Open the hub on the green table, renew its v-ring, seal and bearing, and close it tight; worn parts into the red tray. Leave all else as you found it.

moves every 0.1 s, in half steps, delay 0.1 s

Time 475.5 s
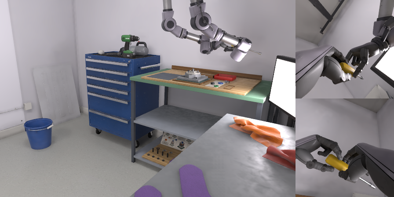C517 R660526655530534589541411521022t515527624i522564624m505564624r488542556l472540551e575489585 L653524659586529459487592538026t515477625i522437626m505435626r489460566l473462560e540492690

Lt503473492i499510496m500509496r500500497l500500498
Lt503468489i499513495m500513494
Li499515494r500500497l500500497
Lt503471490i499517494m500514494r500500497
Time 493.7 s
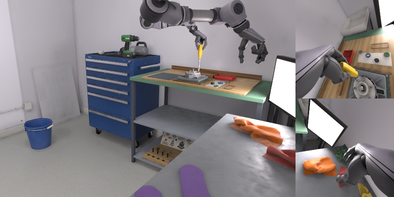C517 R614530503500600500600500499052t515513625i524580625m505580625r489540566l473538559e509480489 L602533700501600502403501477020t514472624i522437625m505437625r488457556l472460550e500486674

L500504500503374499500
L501504498502378501500
L500504500502376501500
L501504498504376502500
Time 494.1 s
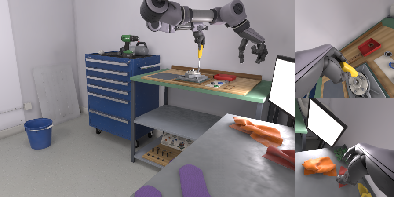C517 R614530503500600500600500499052t515513625i524580625m505580625r489540566l473538559e509480489 L602533700499600502458501409020t515473624i522437625m505438625r488457556l472460551e512491653

L499504497503376503500
L498504499501378503500
L497504501501384503500
L498504499501426503500
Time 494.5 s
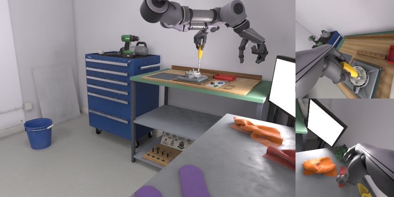C517 R614530503500600500600500499052t515513625i524580625m505580625r489540566l473538559e509480489 L602533700498600500544502410020t516473624i522437625m505438625r488457556l472460551e535487649

L498502499501472503500
hold
hold
L500498500
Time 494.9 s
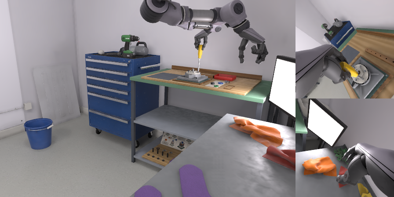C517 R614530503500600500600500499052t515513625i524580625m505580625r489540566l473538559e509480489 L602533700496600500563502422020t516473624i522437625m505438625r488457556l472460551e544482651

L498494499
L500492500
L502492501500508500500t505462483
L506494505498550499500
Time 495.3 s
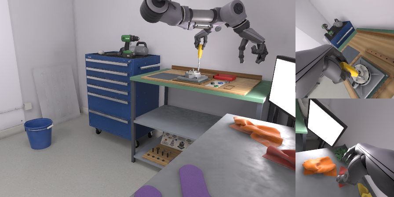C517 R614530503500600500600500499052t515513625i524580625m505580625r489540566l473538559e509480489 L602532700496600500562503422020t516473624i522437625m505438625r488457556l472460550e544482651

L509498509498594499500
L507502508500616500500
L508500510501622498500
L508498512501622498500
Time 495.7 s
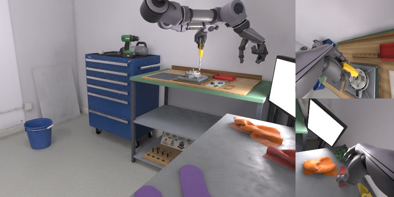C517 R614530503500600500600500499052t515513625i524580625m505580625r489540566l473538559e509480489 L604532702496600501500501400020t515473624i522437625m505438625r488457556l472460550e531488649

L505498513501622498500
L503498512501622498500
L502498514499624497500
L501498516499620497500
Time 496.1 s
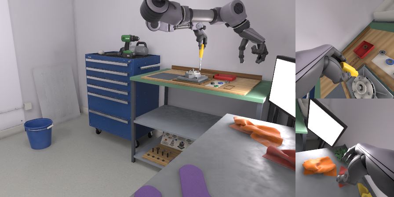C517 R614530503500600500600500499052t515513625i524580625m505580625r489540566l473538559e509480489 L605532704498600504422501437020t515473624i522437625m505438625r488457556l472460550e511490659

L500498515497620497500
L498498514496618498500
L495496515496614498500
L495496515496616498500
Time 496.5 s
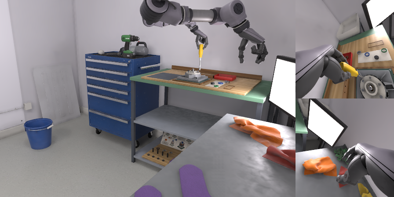C517 R614530503500600500600500499052t515513625i524580625m505580625r489540566l473538559e509480489 L605533707501600503402501519020t515473624i522437625m505438625r488457556l472460550e504482683

L495496515498616499500
L496494514498618499500
L494496513497620501500
L495498511497618501500t504462483m500516492
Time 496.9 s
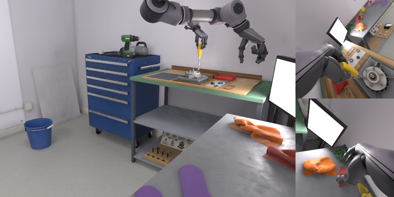C517 R614530503500600500600500499052t515513625i524580625m505580625r489540566l473538559e509480489 L604532710504600501450501586020t515473624i522437625m505438625r488457556l472460550e520473694

L498500504497616501500
L499498497497588503500
L501496494498546504500
hold
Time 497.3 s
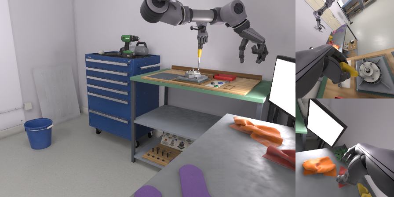C517 R614530503500600500600500499052t515513625i524580625m505580625r489540566l473538559e509480489 L603533711504600497518503598020t514473624i522437625m505437625r488457556l472460550e549463688

hold
L500498500
hold
hold
hold
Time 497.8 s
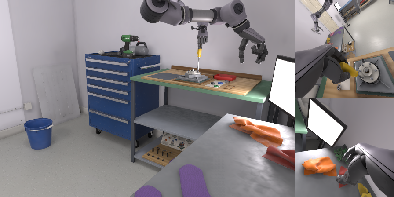C517 R614530503500600500600500499052t515513625i524580625m505580625r489540566l473538559e509480489 L603533711502600497520502598020t514473624i522437625m505437625r488457556l472460550e552462687

L502502501501500498500
L504504502502500496500
L502506501
L500506500
Lt507462483
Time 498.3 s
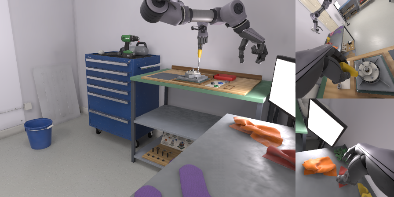C517 R614530503500600500600500499052t515513625i524580625m505580625r489540566l473538559e509480489 L603533711504600498520501598020t514473624i522437625m505437625r488457556l472460551e552462687

hold
hold
L499504497502492501500
L500504500502452501500
